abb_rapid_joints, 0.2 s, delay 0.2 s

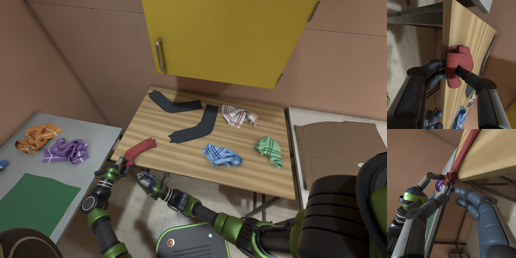R joints -49 -3 66 163 -56 -15, 423 194 805, 71 69 -14, 24 -43 -87, 14, tips 0 -16 146, 12 15 147, -12 16 146. L joints 32 -18 99 99 -53 78, 501 277 799, 73 -27 -62, 58 -22 78, 6, tips 0 11 144, 12 -11 145, -12 -12 145. Torso joints 600. Base. Head -9 54. Camera 104 -10 1595, 57 -9 -81, -15 -99 0
T_ROB_R: MoveAbsJ [-48.9,-3.0,65.9,163.3,-56.0,-15.1], vmax, fine, tool0;
T_ROB_R: g_MoveTo 14.2;
T_ROB_R: Set_thumb [0.0,-16.1,145.5];
T_ROB_R: Set_index [11.5,15.0,146.6];
T_ROB_R: Set_middle [-11.5,15.5,146.5];
T_ROB_L: MoveAbsJ [31.6,-17.9,99.1,98.7,-53.0,77.7], vmax, fine, tool0;
T_ROB_L: g_MoveTo 5.8;
T_ROB_L: Set_thumb [0.0,11.4,143.5];
T_ROB_L: Set_index [11.5,-11.2,145.2];
T_ROB_L: Set_middle [-11.5,-11.7,145.2];
Set_torso [599.7];
Set_base [0.0,0.0,0.0];
Set_head [-8.7,54.5];

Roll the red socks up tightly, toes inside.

T_ROB_R: g_MoveTo 14.4;
T_ROB_R: Set_thumb [0.0,-16.0,146.0];
T_ROB_R: Set_index [11.5,15.0,146.8];
T_ROB_R: Set_middle [-11.5,15.2,146.4];
T_ROB_L: MoveAbsJ [27.6,-16.6,107.8,74.1,-50.1,101.3], vmax, fine, tool0;
T_ROB_L: g_MoveTo 0.0;
T_ROB_L: Set_thumb [0.0,4.5,140.6];
T_ROB_L: Set_index [11.5,-6.9,143.9];
T_ROB_L: Set_middle [-11.5,-7.1,143.7];
Set_base [0.0,0.1,0.0];
Set_head [-8.7,54.4];
